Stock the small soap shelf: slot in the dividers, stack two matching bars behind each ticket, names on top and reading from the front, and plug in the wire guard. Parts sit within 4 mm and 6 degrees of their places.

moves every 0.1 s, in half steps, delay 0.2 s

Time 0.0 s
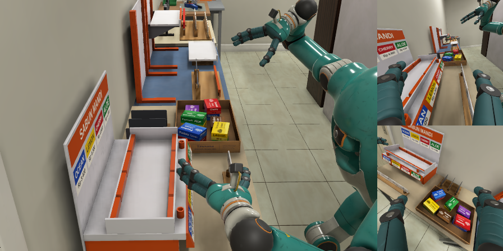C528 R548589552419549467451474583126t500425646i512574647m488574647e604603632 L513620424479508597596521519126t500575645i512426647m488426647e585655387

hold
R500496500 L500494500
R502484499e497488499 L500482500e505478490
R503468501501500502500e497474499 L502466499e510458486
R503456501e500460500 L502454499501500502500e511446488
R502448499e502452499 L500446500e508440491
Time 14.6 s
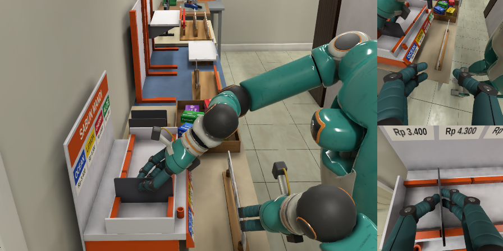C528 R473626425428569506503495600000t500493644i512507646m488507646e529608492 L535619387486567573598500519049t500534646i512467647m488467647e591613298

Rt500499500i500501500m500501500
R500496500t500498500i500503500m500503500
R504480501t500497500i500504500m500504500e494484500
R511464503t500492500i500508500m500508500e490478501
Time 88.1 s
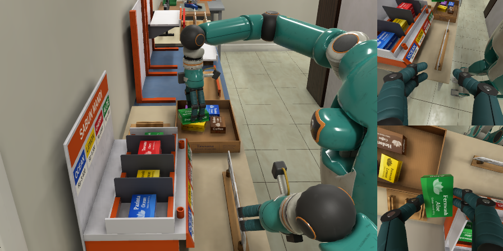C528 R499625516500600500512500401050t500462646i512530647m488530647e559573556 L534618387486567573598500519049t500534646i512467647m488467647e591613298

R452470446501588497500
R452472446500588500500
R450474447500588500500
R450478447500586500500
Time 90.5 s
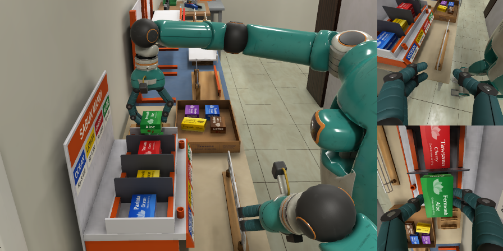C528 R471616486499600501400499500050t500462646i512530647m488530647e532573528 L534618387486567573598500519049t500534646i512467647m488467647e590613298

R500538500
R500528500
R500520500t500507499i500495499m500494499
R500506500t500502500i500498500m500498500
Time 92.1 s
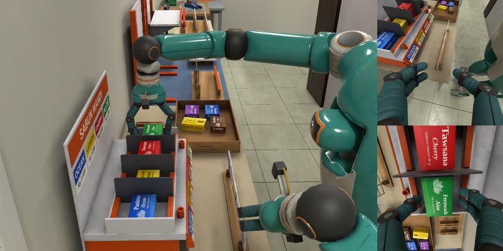C528 R471625487499600502400499498072t500454646i512543647m488544647e533577529 L534618387486567573598500519049t500534646i512467647m488467647e590613298

R525478566500446500500t500501500i500499500m500499500
R532492584499432498500t500505500i500496500m500496500
R538506595499422498500t500501500i500499500m500499500e556490566
R539518599499418498500t500504500i500496500m500496500e562492564
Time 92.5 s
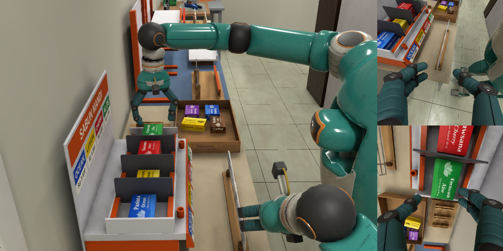C528 R475618498498600501406499467071t500455646i512543647m488544647e540574539 L534618387486566573598500519049t500534646i512467647m488467647e590613298

R540530601499418498500t500501500i500500499m500499500e563498560
R539542599499420498500i500500499e563504554
R539550599500428500500i500501500e563502547
R539552599500440500500
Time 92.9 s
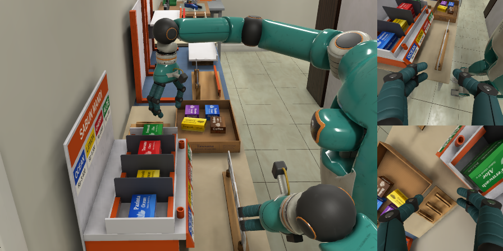C528 R484624519499600500441500419065t500458646i512540646m488541647e553573553 L534619387486566573598500519049t500534646i512467647m488467647e590613298

R540556601500456500500
R539556599500472500500
R539554599500486500500
R538552595
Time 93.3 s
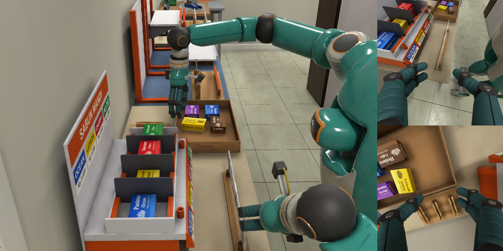C528 R492635541499600500477500403066t500458646i512541646m488541647e566574561 L534618387486566573598500519049t500534646i512467647m488467647e591613298

R532546584
R526538569
R520528550
R511518530
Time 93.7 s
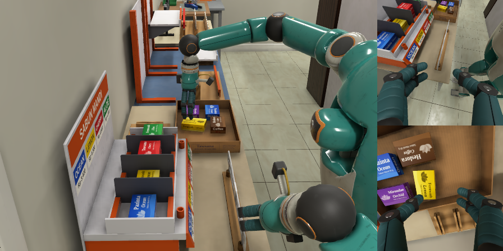C528 R500646560499600500481499402066t500458646i512541646m488541647e574574564 L534618387486566573598500519049t500534646i512467647m488467647e591613298

R507508515
R502502506
hold
hold
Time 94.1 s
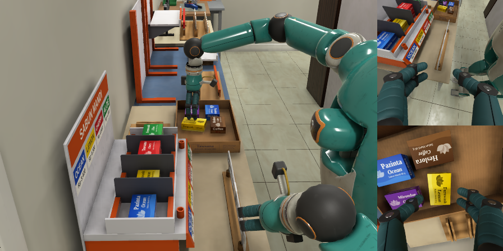C528 R502649566499600500481499402066t500458646i512541646m488541647e575574565 L534618387486567573598500519049t500534646i512467647m488467647e591613298

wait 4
R504508499
R508516498501502497500
R510524497
R508528498
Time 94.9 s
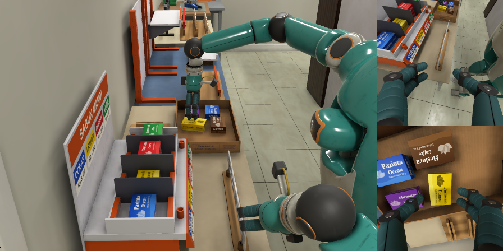C528 R503650566500600500481500402066t500458646i512541646m488541647e575575565 L534618387486567573598500519049t500534646i512467647m488467647e591613298

R506528498
R502526499t500504500i500496500m500496500
R502524499500502500500t500512500i500488500m500488500e496504499
R500518500t500502500i500499500m500499500
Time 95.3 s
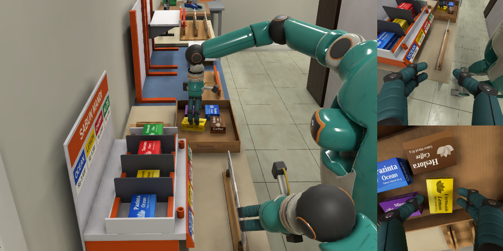C528 R504656565500600500480500402065t500458646i512541646m488541647e575577565 L534618387486567573598500519049t500534646i512467647m488467647e591613298

R500510500t500505499i500496500m500496500
hold
R500502500t500507499i500495500m500495499
Rt500509499i500493499m500493499
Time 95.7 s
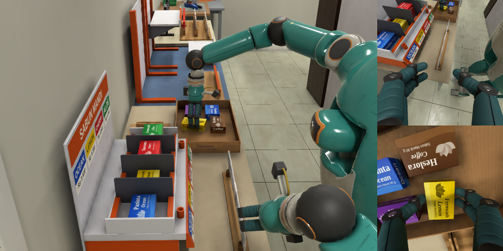C528 R504659565501600500479500402054t500465646i512536647m488535647e575578565 L534618387486567573598500519049t500534646i512467647m488467647e590613297

Rt500510498i500493499m500492499
Ri500493499
R500498500
R499486498
R499468498
R498448494500502500500
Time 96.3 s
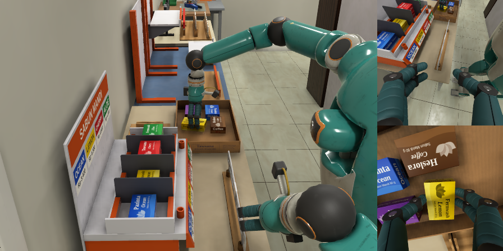C528 R504659565501600500479500402050t500467645i512534647m488534647e575577565 L534618387486567573598500519049t500534646i512467647m488467647e590613297

R496438487500506500500
R490432468500516500500
R485430446500526500500
R480434422500538500500
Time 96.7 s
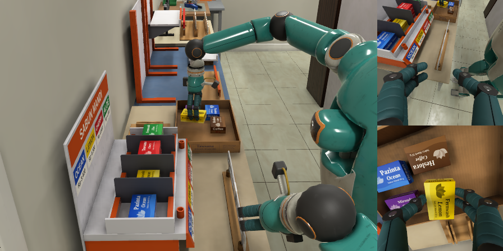C528 R503646562500600500473500404050t500467645i512534647m488534647e576572565 L534618387486567573598500519049t500534646i512467647m488467647e590613297

R476442403499548498500
R473446393499552498500
R472446389500554500500e451498478
R473446387500556500500e443498472
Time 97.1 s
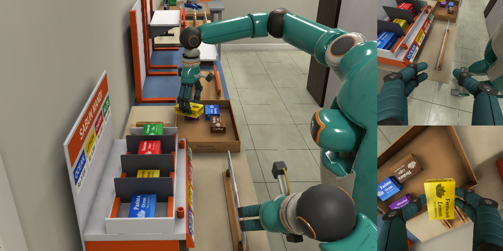C528 R498633542501600500444501417050t500467645i512534647m488534647e570571562 L534618387486567573598500519049t500534646i512467647m488467647e590613297

R473448387500556500500e439502467
R471452387499556498500e433504458
R471452386500556500500
R472462383500558500500
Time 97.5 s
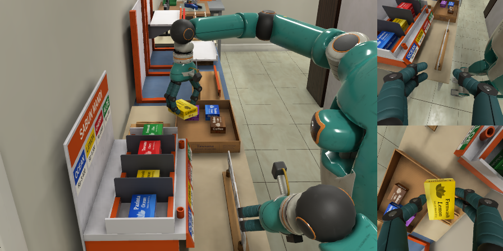C528 R493621518500600500415501447050t500467645i512534647m488534647e557571555 L534618387486567573598500519049t500534646i512467647m488467647e590613297

R472468383500556500500
R471474381500548500500
R471480379500540500500
R471490379498526501500e438496415
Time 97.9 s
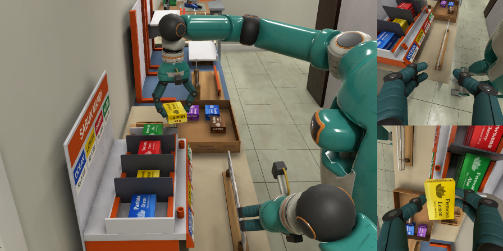C528 R486614492500600501401500484050t500467645i512534647m488534647e541571541 L534618387486567573598500519049t500534646i512467647m488467647e590613297

R470494377498514501500
R470498377500506500500
R473500379
R474504382
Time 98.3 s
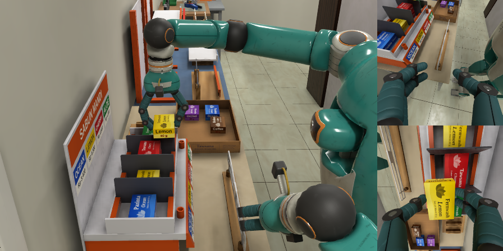C528 R480612466501600500400501497050t500467645i512534647m488534647e528571520 L534618387486567573598500519049t500534646i512467647m488467647e590613298

R474506389
R477508405
R483508424
R489506451
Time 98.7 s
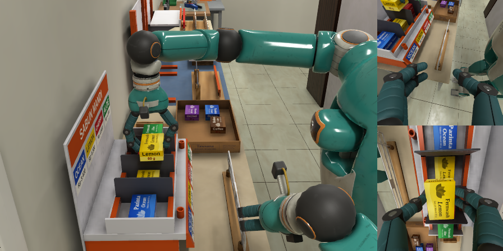C528 R475613442501600500400501497050t500467645i512534647m488534647e522571497 L534618387486567573598500519049t500534646i512467647m488467647e590613298

R494504473
R496502489
hold
hold
